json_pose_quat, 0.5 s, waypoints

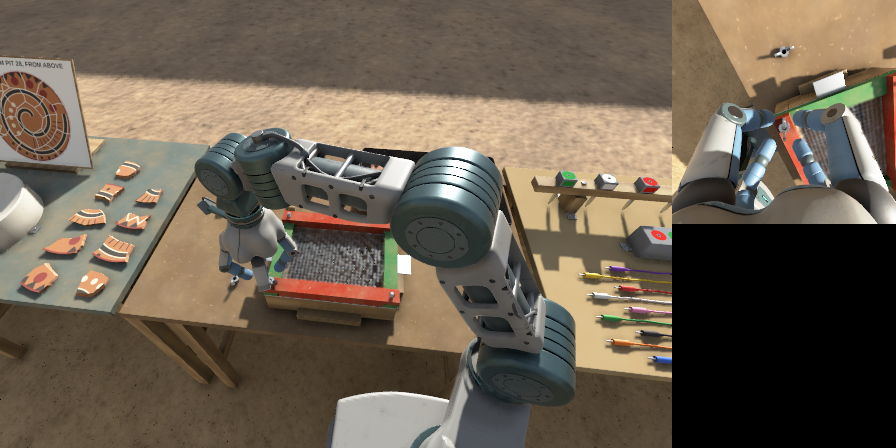R 339 372 133, 0 0 -100, 43 -90 0, 41, tips 0 -30 157, 29 0 157, 0 30 158, -29 0 157. Base. Head 9 50. Camera 16 175 689, 64 10 -77, 16 -99 0
{"arm": {"position": [0.339, 0.372, 0.133], "rotation": [0.001, -0.975, -0.222, 0.001], "gripper": 0.041, "thumb": [0.000, -0.030, 0.157], "index": [0.029, 0.000, 0.157], "middle": [0.000, 0.030, 0.158], "ring": [-0.029, 0.000, 0.157]}, "base": [0.000, 0.000, 0.000], "head": [0.156, 0.872]}

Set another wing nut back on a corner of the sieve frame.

{"arm": {"position": [0.354, 0.414, 0.145], "rotation": [0.000, -0.809, -0.588, 0.000]}}
